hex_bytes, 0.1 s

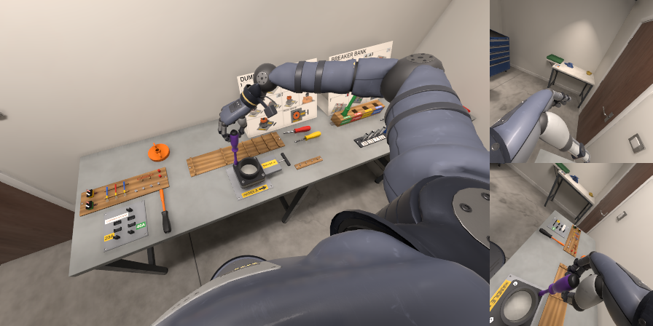R -41 495 431, -1 100 1, -97 -1 -26, 20, tips 15 26 125, 25 64 125, 6 59 125, -10 43 56, -22 42 51. L -506 151 99, -65 54 53, 63 0 78, 96, tips 15 12 123, 21 -106 124, 4 -106 125, -13 -107 122, -28 -104 102. Base. Head -22 57. Camera 1615, 0 84 54, 100 0 0

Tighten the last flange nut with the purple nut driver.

804804832801805755F27800800800800800800800800800800800800800800800800800800800800800000800800800800800800800800800800800800800800800800800800800800
